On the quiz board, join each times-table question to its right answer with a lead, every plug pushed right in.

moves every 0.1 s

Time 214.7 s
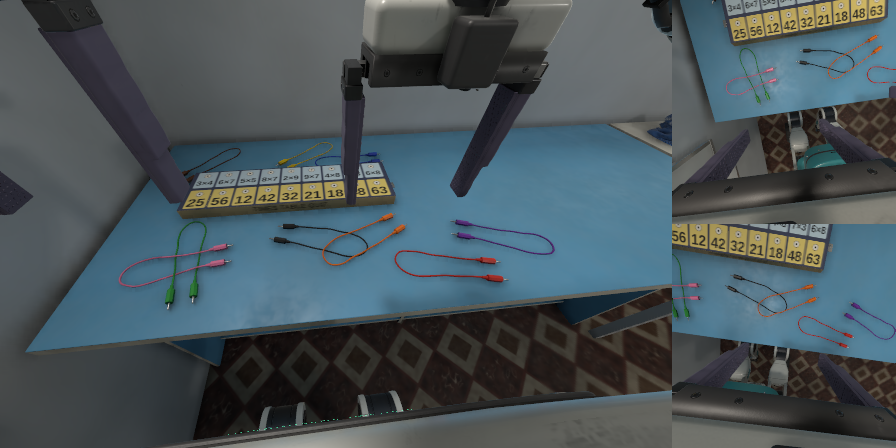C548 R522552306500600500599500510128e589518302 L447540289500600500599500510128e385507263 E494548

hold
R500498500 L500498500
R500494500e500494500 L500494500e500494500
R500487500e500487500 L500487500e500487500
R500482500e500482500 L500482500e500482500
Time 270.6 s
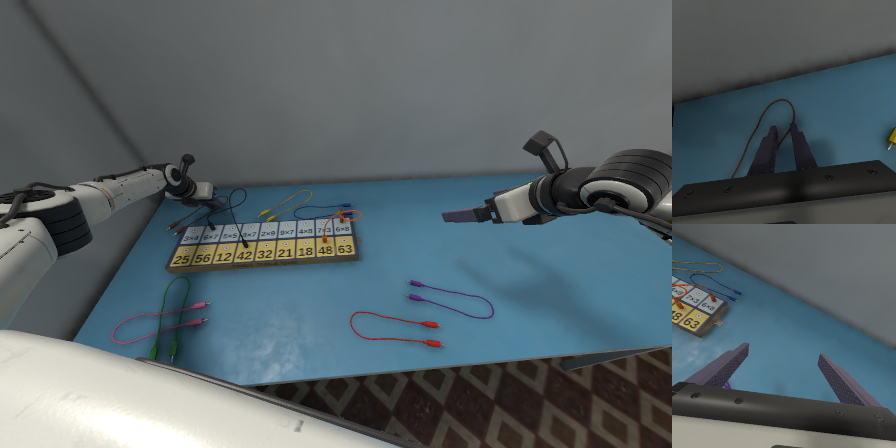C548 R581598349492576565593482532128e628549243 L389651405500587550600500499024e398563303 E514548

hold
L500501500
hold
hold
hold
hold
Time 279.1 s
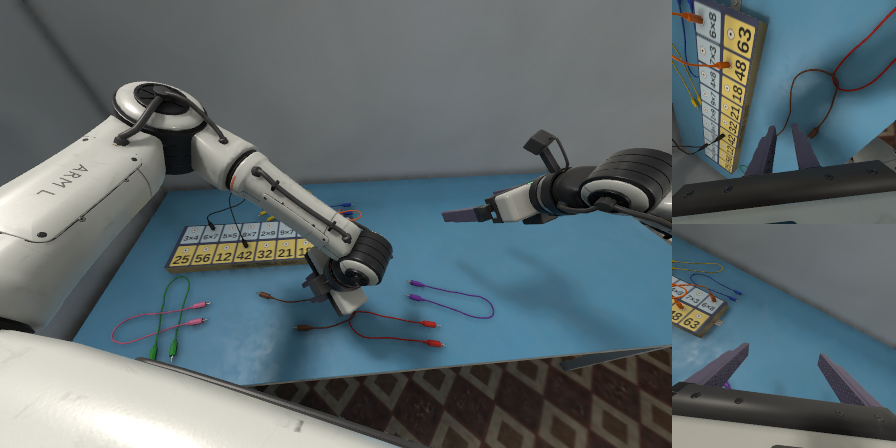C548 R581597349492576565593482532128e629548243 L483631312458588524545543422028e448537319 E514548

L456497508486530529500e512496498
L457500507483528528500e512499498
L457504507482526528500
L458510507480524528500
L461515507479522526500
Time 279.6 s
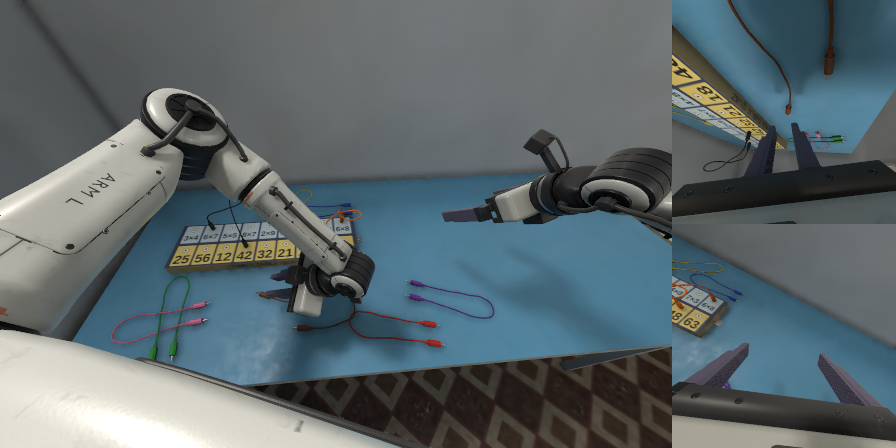C548 R581597349492576565593482532128e629548243 L459634316429566526481517403028e453539318 E514548

L471520505484516520500
L482521503490509512500
L492514501495504506500
L498507500
hold
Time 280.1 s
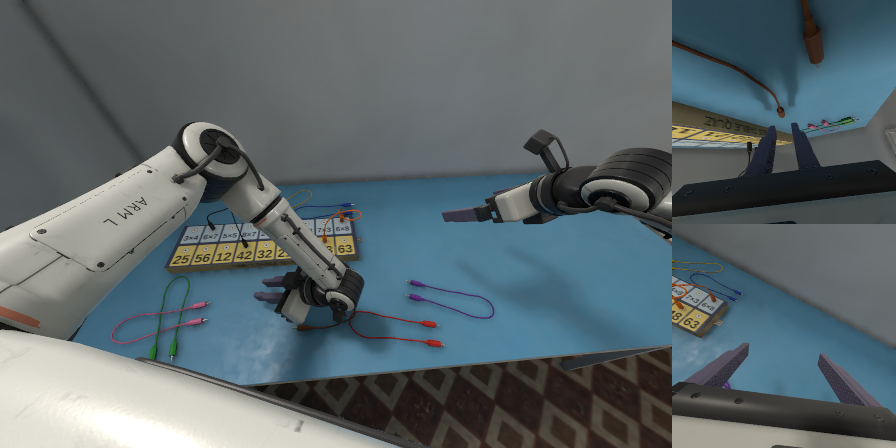C548 R581597349492576565593482532128e629548243 L452641317422557527467500405028e457548317 E514548

hold
hold
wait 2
L499509501500499499500
L498518502500498499500
L498518501
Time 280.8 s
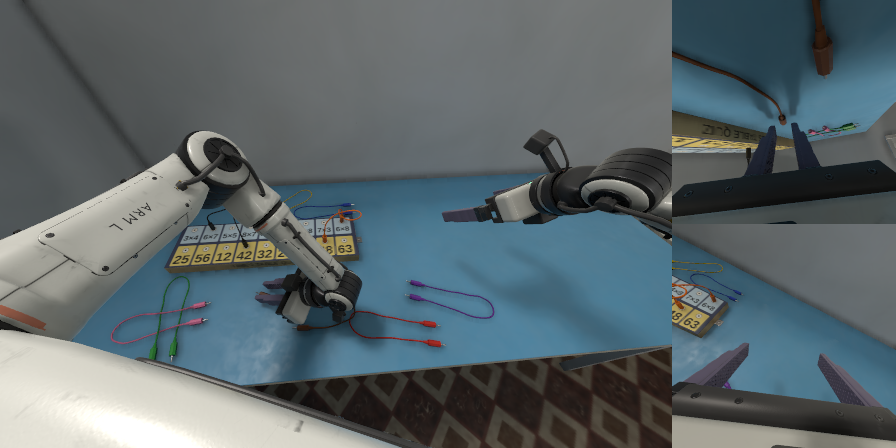C548 R581597349492576565593482532128e629548243 L451646317422558525469500405028e456551317 E514548

L500512500
L500506500
L500502500
hold
L500500500500500500472
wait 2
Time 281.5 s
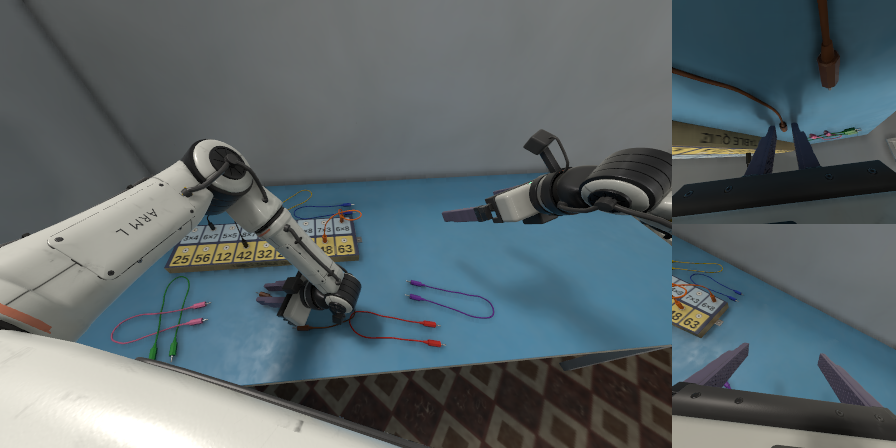C548 R581597349492576565593482532128e629548243 L451649317422558525469500405028e457553317 E514548

hold
hold
hold
hold
hold
L503487502499500498500
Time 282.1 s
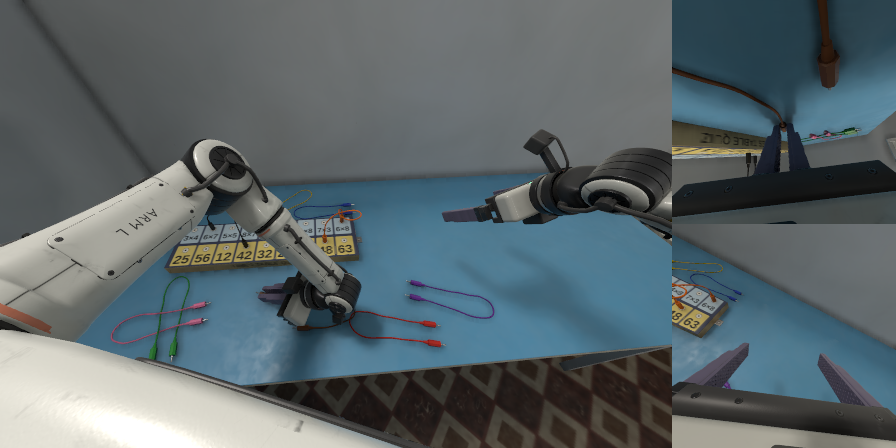C548 R581597349492576565593482532128e629548243 L451648317423558525469500405012e457553317 E514548

L509473505499500495500e492471505
L519465512497499488500
L528464519495499481500
L528469523494499476500
L522476524493499474500
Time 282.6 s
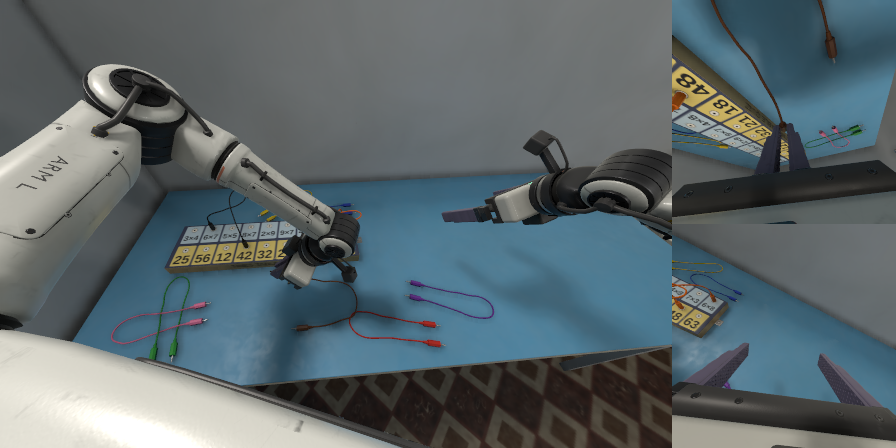C548 R581597349492576565593482532128e628548243 L463631326445582519471502404012e442533319 E514548

L513482525493500472500
L504487525493500472500
L493491523493499473500e427495478
L483493522493499473500
L473496521493499474500
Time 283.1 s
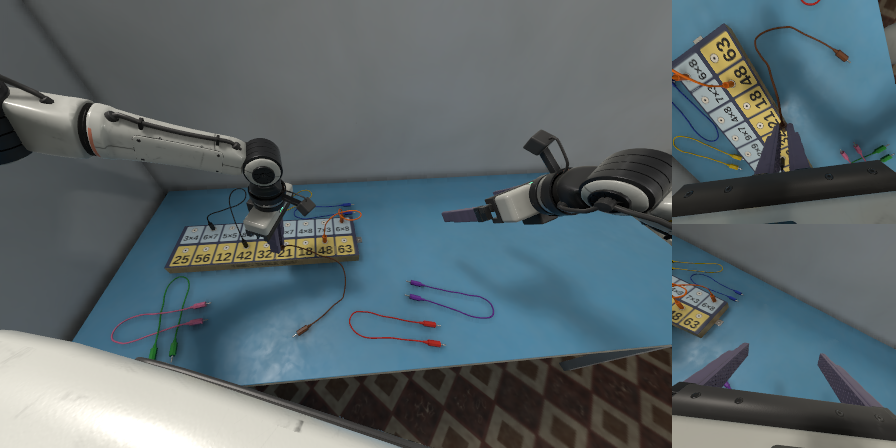C548 R581597349492576565593482532128e628548243 L461624339494600505473504404012e404528309 E514548

L465499519493499475500
L459501517493499476500
L455503516493500478500
L451506515494500480500
L449509513494500481500e487513484
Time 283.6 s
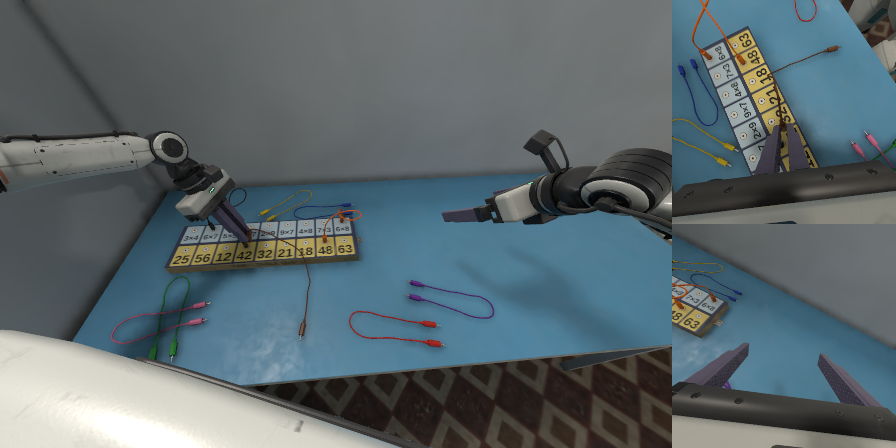C548 R581597349492576565593482532128e629548243 L436626348536593492476501403012e380539290 E514548

L449513511495500483500e496512495
L452516510496500485500
L463518507497500489500
L476519505498500493500
L488514503
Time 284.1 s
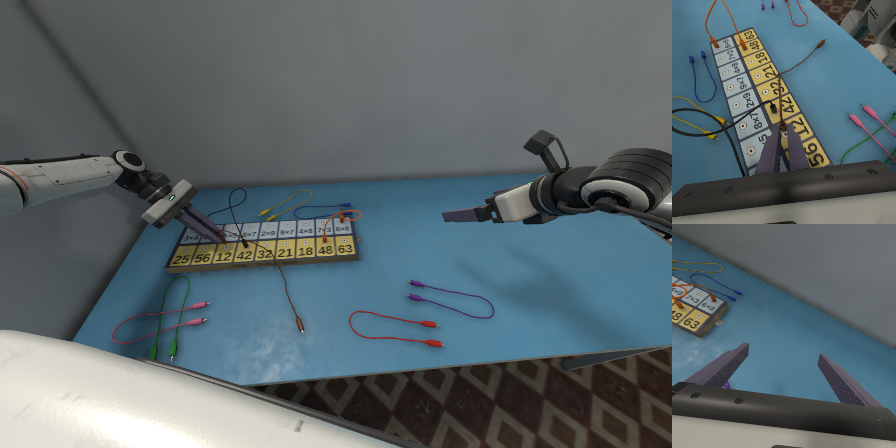C548 R581597349492576565593482532128e629548243 L416635352556581486477500403012e383548293 E514548

L496506501
L500501500
hold
hold
L500503501
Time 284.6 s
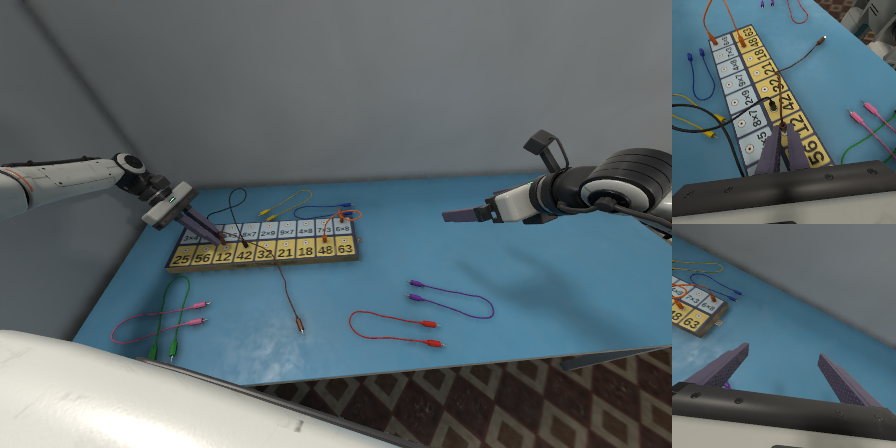C548 R581597349492576565593482532128e629548243 L416636352556582486477500403012e383549293 E514548

L500505500
L500505500
L500505500
L500506500
L499507499
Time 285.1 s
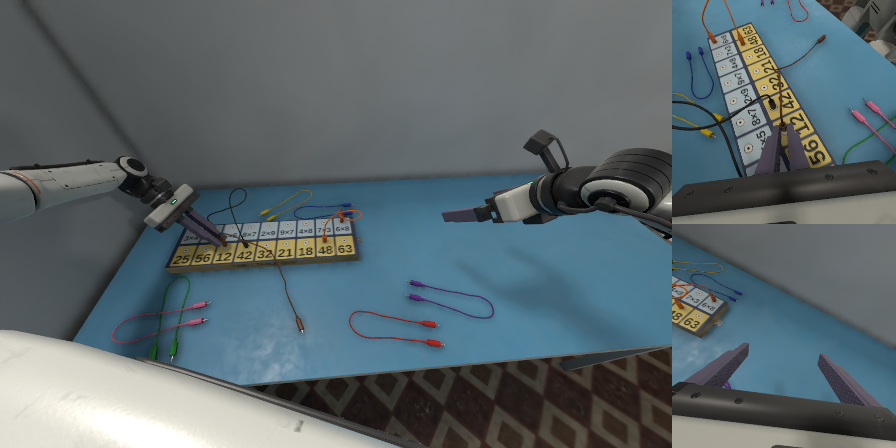C548 R581597349492576565593482532128e628548243 L416638352556582487477500403012e384550294 E514548

L499508499
hold
hold
hold
L499506499
L498509499499500501500
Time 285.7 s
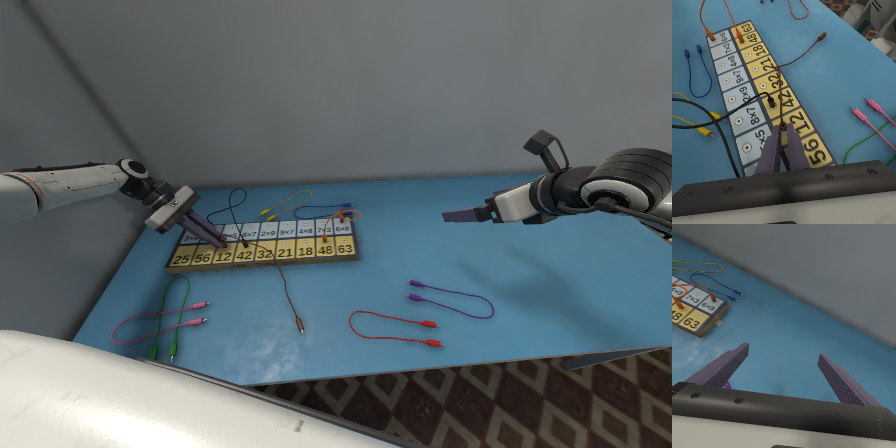C548 R581597349492576565593482532128e628548243 L416639352556581487477500403012e384551294 E514548

L498511498
L497512497499500502500
L497512497
L497510496
hold
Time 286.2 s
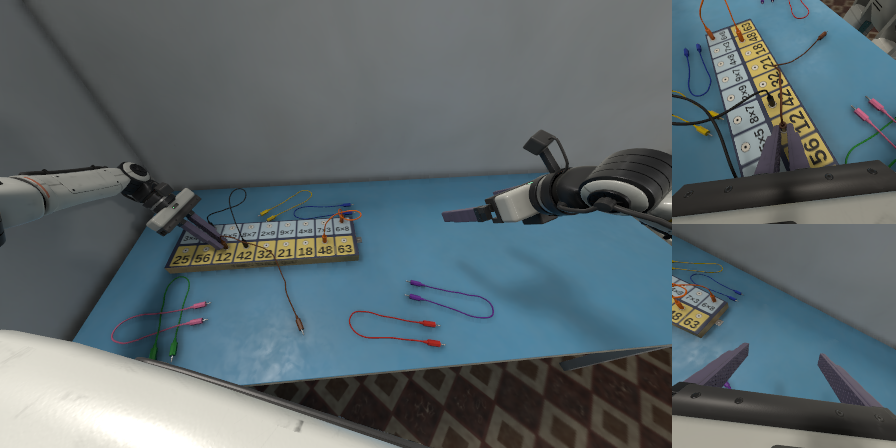C548 R581597349492576565593482532128e628548243 L415641352557581487477500403012e385552295 E514548

hold
hold
L498505498499500502500
L500500500499500500518
L500499501
L500499501500500500500
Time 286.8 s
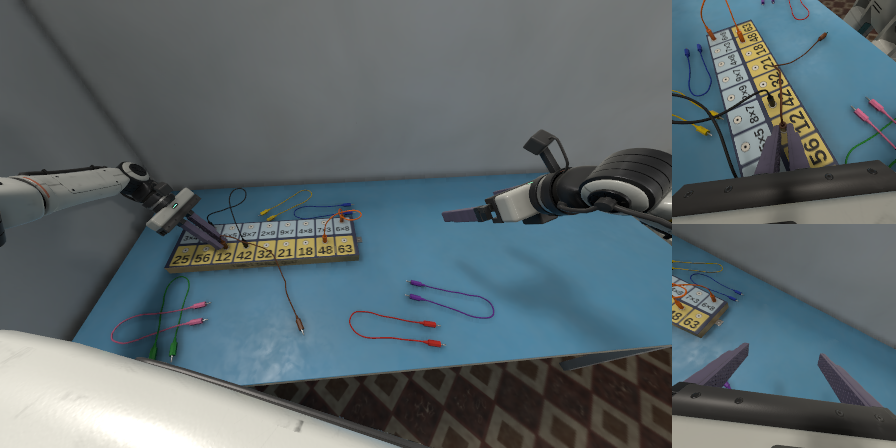C548 R581597349492576565593482532128e629548243 L416641352558581486477500403012e385552295 E514548

hold
hold
hold
L499498500
L493489501
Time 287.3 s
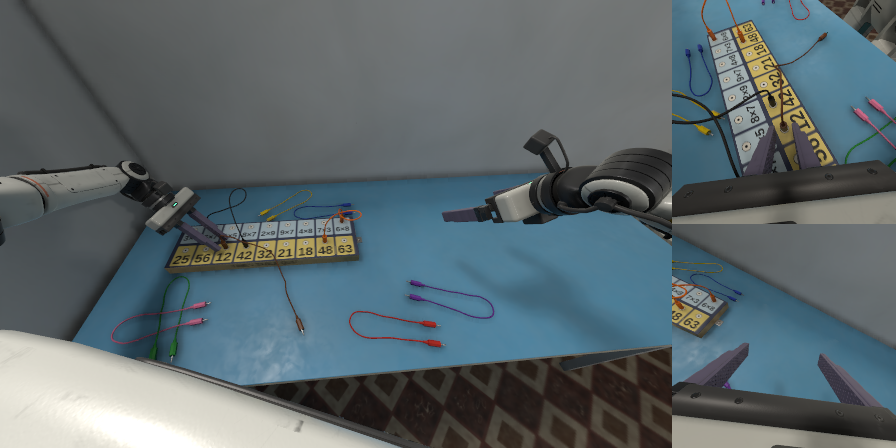C548 R581597349492576565593482532128e629548243 L415640352557581486477500403030e385552295 E514548

L487477501500501500500e496488497
L483461499501503501500e491480494
L485450494501506501500e488476490
L500453482500511502500e485479483
L518462471500515502500e483485479
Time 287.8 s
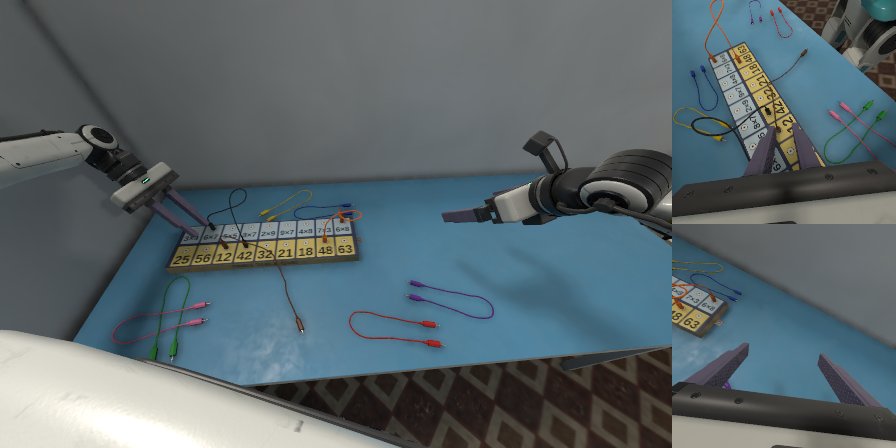C548 R581598349492576565593482532128e629548243 L411618347553582481465501406030e379542289 E514548

L534477465501518502500e487491481
L543491462501518502500e493494488
L547501462499517501500
L548507463499516500500
L549512464499515500500
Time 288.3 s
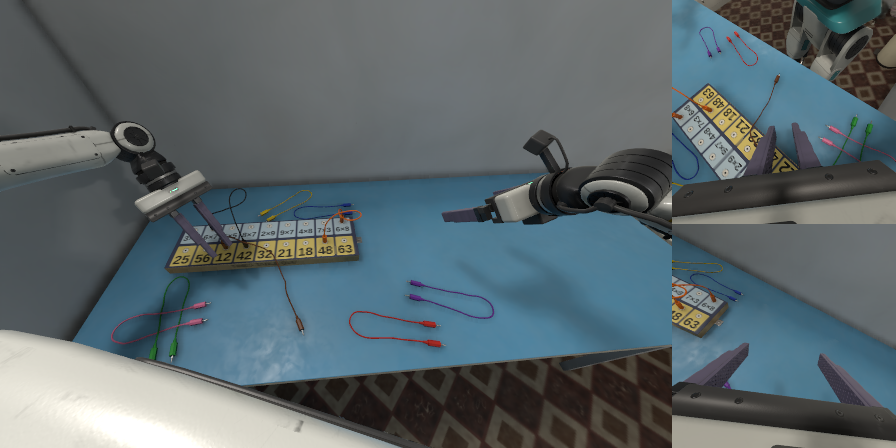C548 R581597349492576565593482532128e629548243 L435616327542584466437500422030e375540284 E514548

L549514466499515499500
L549517467499514499500e513502520
L548520467499513499500e518502524
L547523468499513499500e524506527
L547526470499513499500e528510529
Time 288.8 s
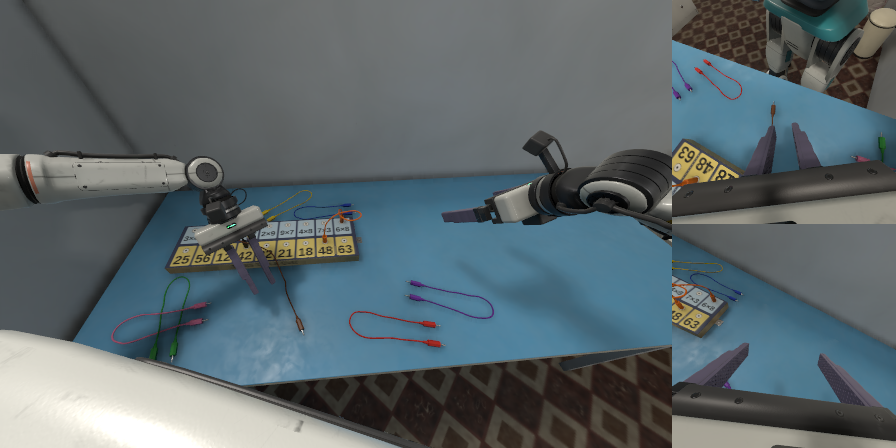C548 R581598349492576565593482532128e629548243 L461627309532583455419499442030e384542295 E514548

L545529471498512498500e533512530
L541532473498510498500
L530531481499507499500
L518526489500504499500
L508515495
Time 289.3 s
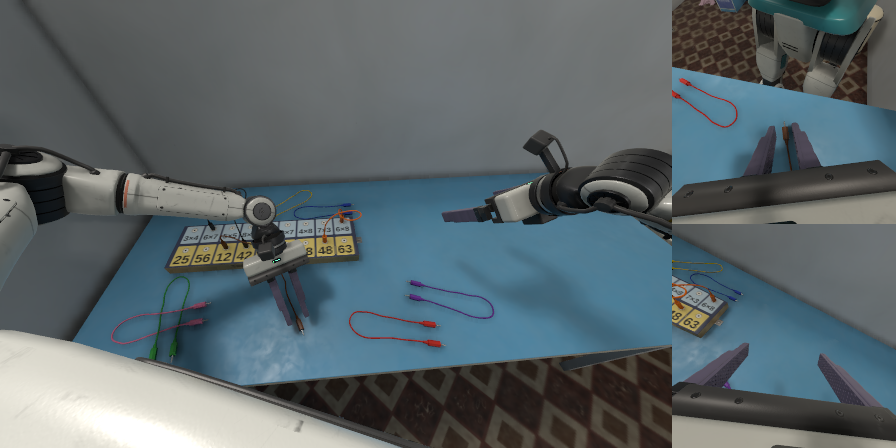C548 R581597349492576565593482532128e628548243 L478642298526581448411499454030e400550307 E514548

L502506499
hold
hold
hold
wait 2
L499509499500501500500
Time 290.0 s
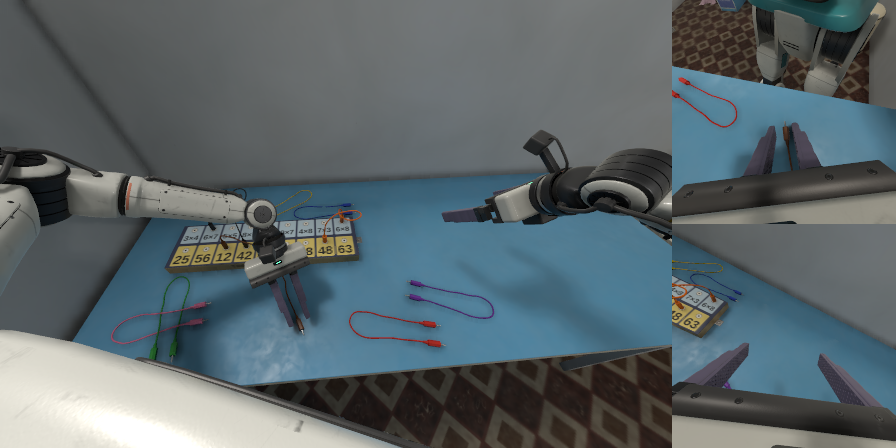C548 R581597349492576565593482532128e629548243 L478643298526582449411500454030e400550307 E514548

L498518499
L498518499
L499512500
L500506500501500500500
Le502496502
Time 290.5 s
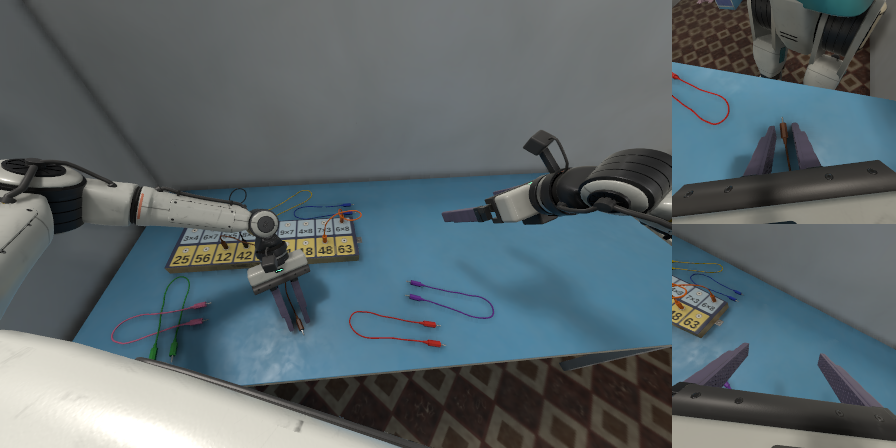C548 R581597349492576565593482532128e629548243 L478650298526582449411500455030e402554307 E514548

hold
L500500500500500500470
hold
L500500500
hold
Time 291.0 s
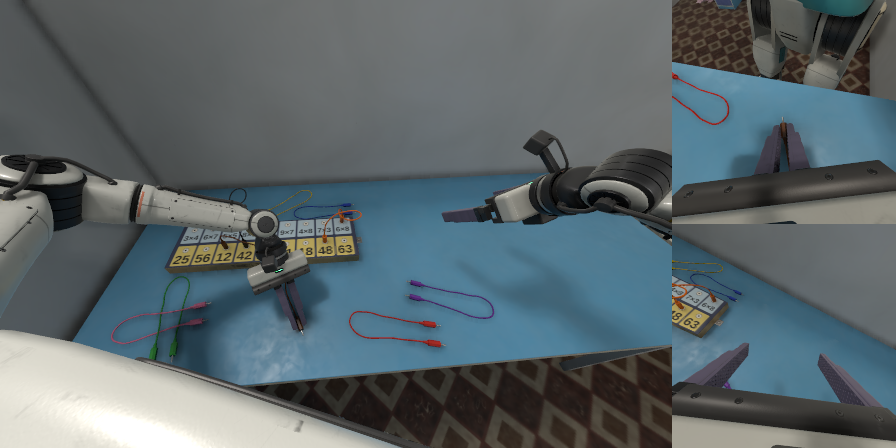C548 R581597349492576565593482532128e629548243 L478650298526582449411500455012e402553308 E514548

hold
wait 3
L497487503502500500500
L491474507504501501500
L479466516510501503500
L467464525515501505500
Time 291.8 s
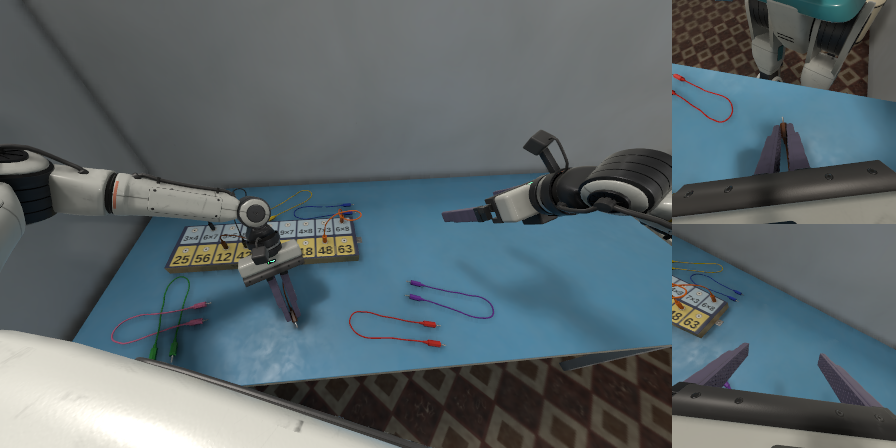C548 R581597349492576565593482532128e628548243 L473640301524586456410502456012e396546305 E514548

L459468531518501506500
L456474534520502507500e470478473
L455479535521502507500e474484472
L454483536521502508500
L453486536521502508500
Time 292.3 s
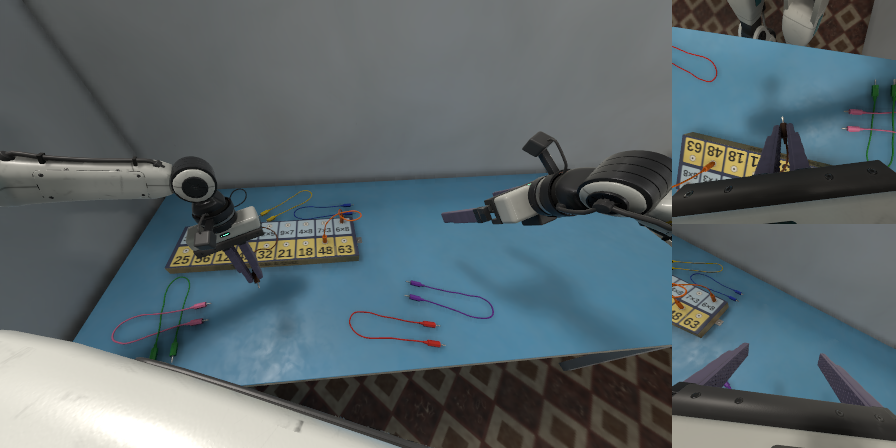C548 R581598349492576565593482532128e628549243 L449626320512599492409508460012e379537289 E514548

L453488537522502508500
L452491537522501509500
L453492537522501509500
L453494537522502510500
L452497537522502510500
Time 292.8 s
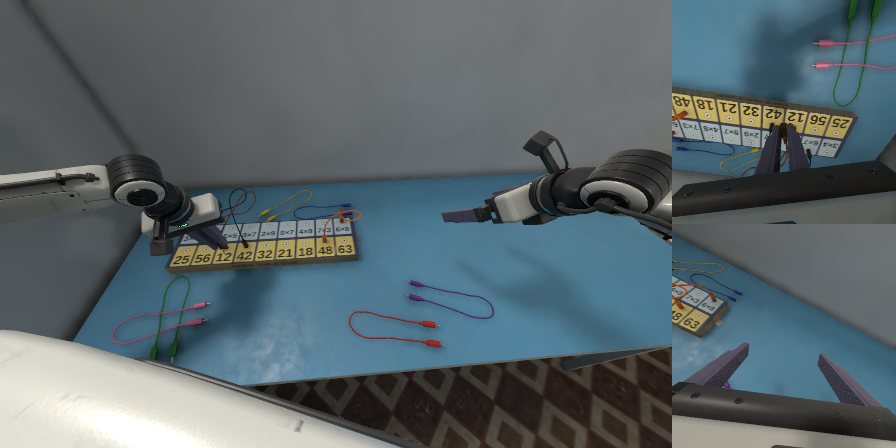C548 R581598349492576565593482532128e629548243 L423621340497595532406508466012e369540272 E514548

L452500536522501510500
L453503536522501510500
L454506536522501510500
L455510535521500510500
L458518531519500509500
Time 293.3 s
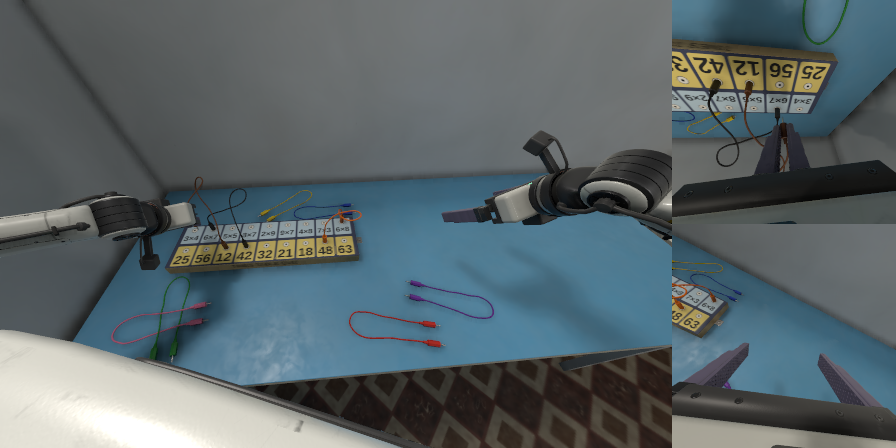C548 R581598349492576565593482532128e629548243 L397623360481572567405503470012e366543263 E514548

L465524527516501508500
L477527518510501506500
L489525509505500503500
L496516503502500501500
L499508500
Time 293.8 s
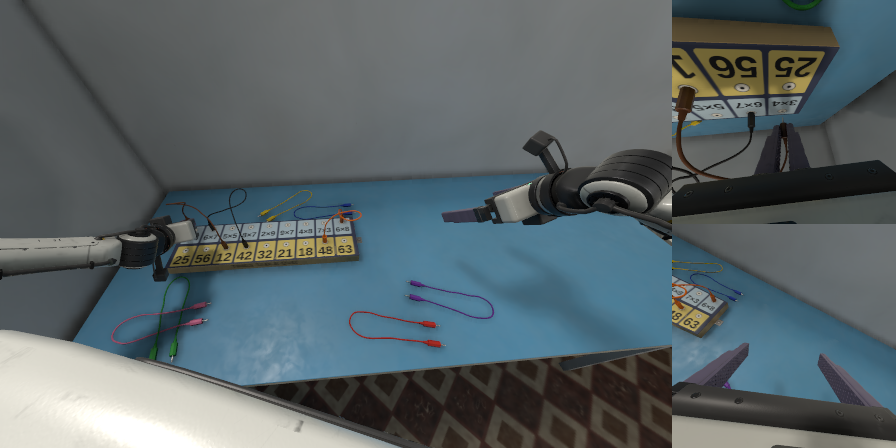C548 R581598349492576565593482532128e628548243 L386634369476557579404499472012e369545271 E514548

L500503499
hold
hold
hold
L499503500
L499505499500500499500
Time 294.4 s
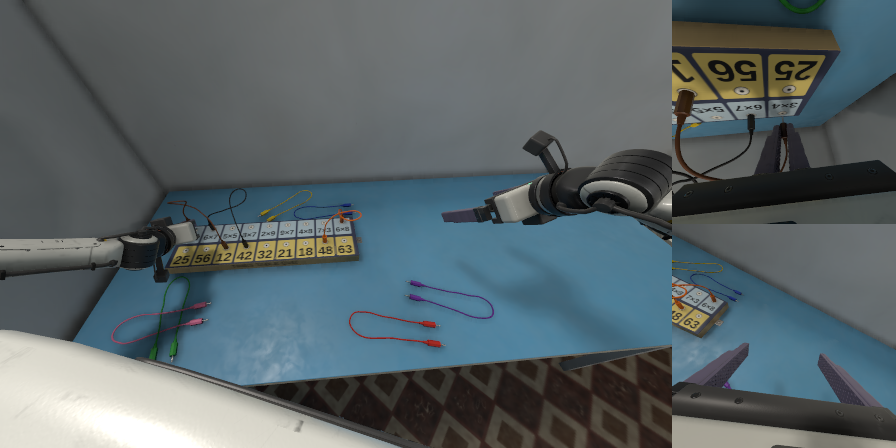C548 R581598349492576565593482532128e628548243 L386636369476557578404499471012e369545272 E514548

L500506499
L500505499
L500506499
L500507499
hold
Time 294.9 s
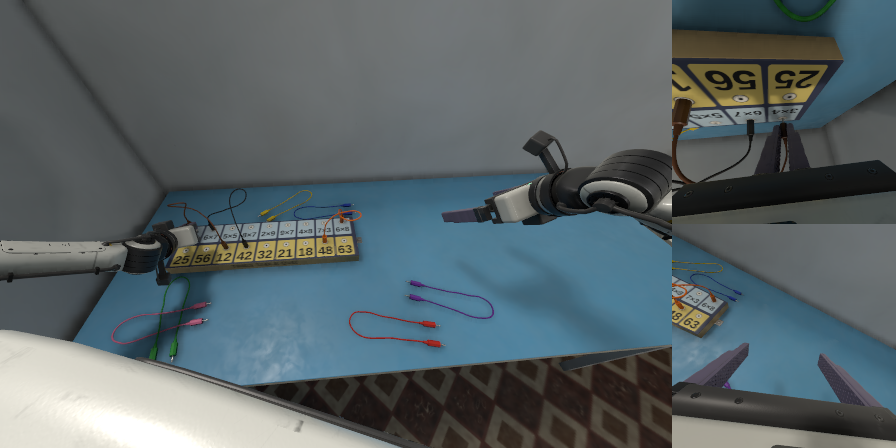C548 R581598349492576565593482532128e628548243 L385638369477557579404500472012e370546274 E514548

hold
hold
L500508497498500499500
L501513496
L501513495497500499500
L501514494
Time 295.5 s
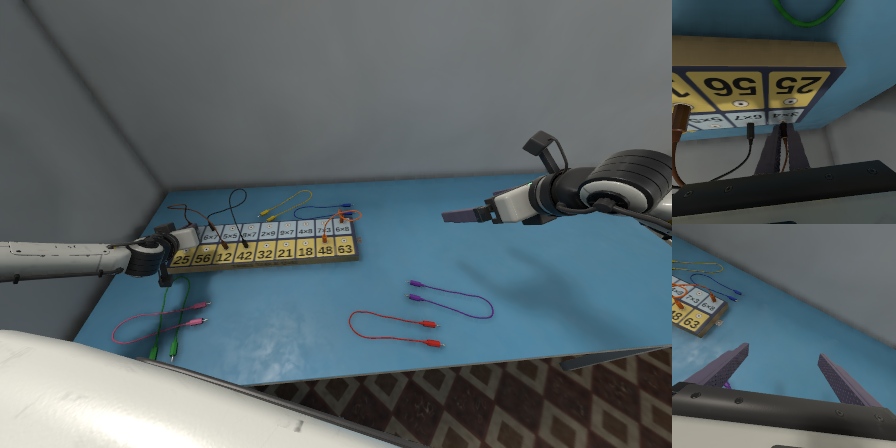C548 R581598349492576565593482532128e628549243 L385640369476556580404500471012e370547275 E514548

L501515493495500499500e500504499
L501514493e499504497
L501512493
hold
hold
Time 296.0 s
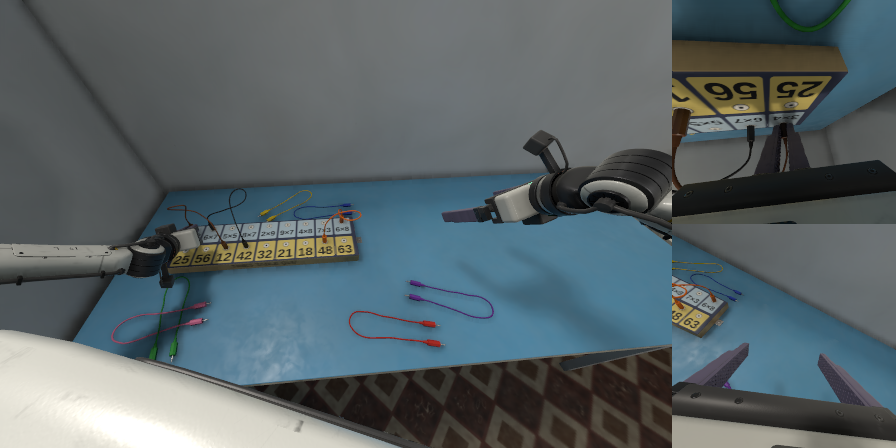C548 R581597349492576565593482532128e628548243 L385641369476556579404500471012e370548275 E514548

L501506496497500499500
L500501499499500499518
L500499500500500500500
hold
hold
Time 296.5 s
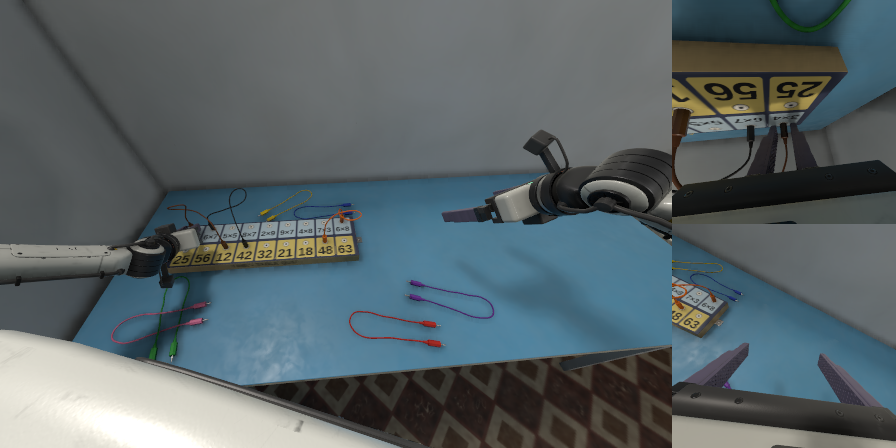C548 R581597349492576565593482532128e629548243 L386640368476556579404500471030e370548274 E514548

hold
hold
L501498499
L504490492
L509478486501502499500
L517463485503506499500
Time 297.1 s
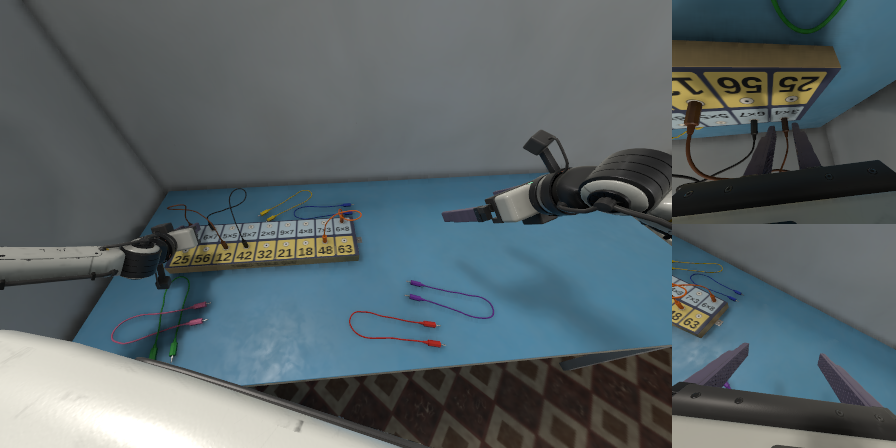C548 R581597349492576565593482532128e629548243 L388635365477556580404501472030e368546269 E514548

L526452489505511499500
L533448500507515498500
L536450510509518498500
L538454518510519498500
L540457523509520499494
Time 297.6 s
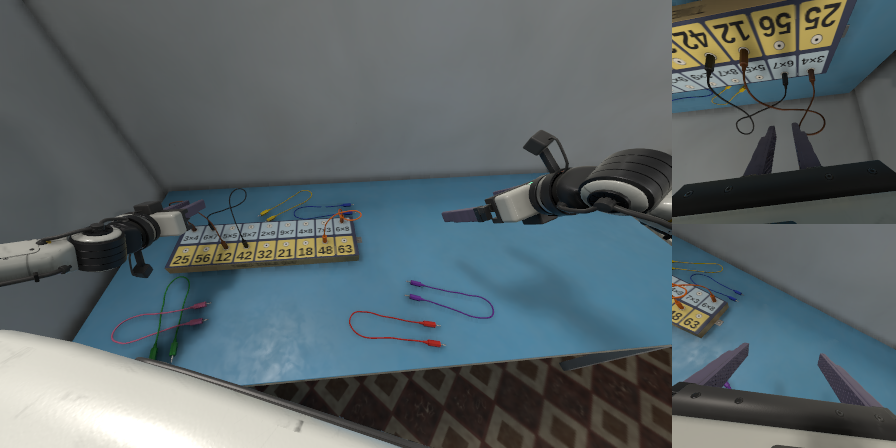C548 R581597349492576565593482532128e629548243 L405609367503544590400506500030e364541254 E514548

L542461527509521500500
L542464530509521500500
L543469533508520501500
L545474535507519503500
L547479537506518504500
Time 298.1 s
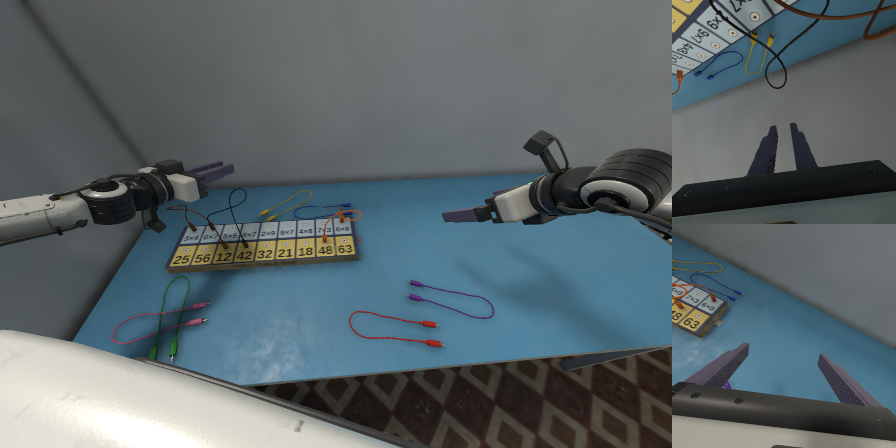C548 R581597349492576565593482532128e629548243 L429590384537531588408500539024e367543265 E514548

L548486538504517504500
L549496539501515505500
L548506538498512506500
L546519535495509507500
L542533530491505508500
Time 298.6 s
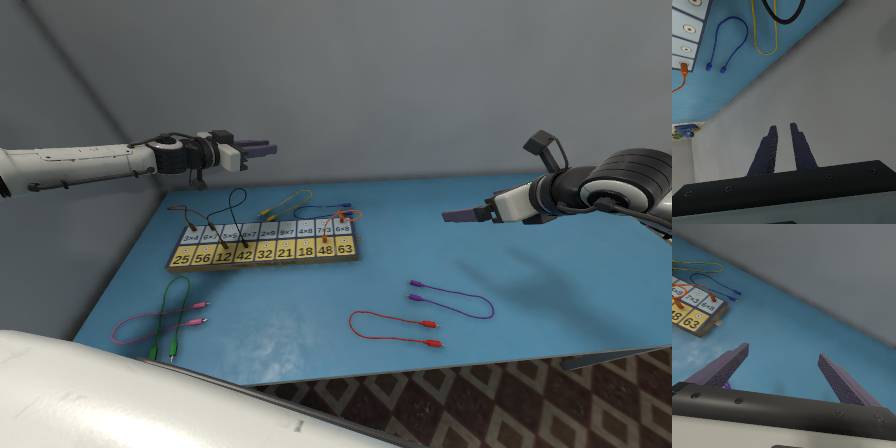C548 R581597349492576565593482532128e628548243 L456591404556536575422492562024e383539293 E514548

L535545524489501507500
L528552519488499506500
L521560513488497505500
L516562509489496504500
L511565506491496503500
